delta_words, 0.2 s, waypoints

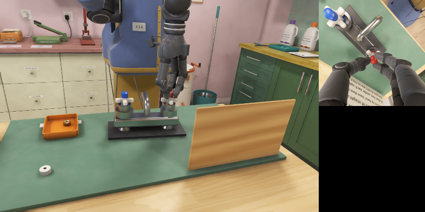R 49 256 686, 1 100 3, 55 -3 83, 6, tips 0 -14 175, 15 16 177, -15 13 177. Base. Camera 410, 3 41 91, 100 -6 0

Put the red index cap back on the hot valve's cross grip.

R down 3 tipaway 0 open 2t500498501i500502500m500502500 B500500500
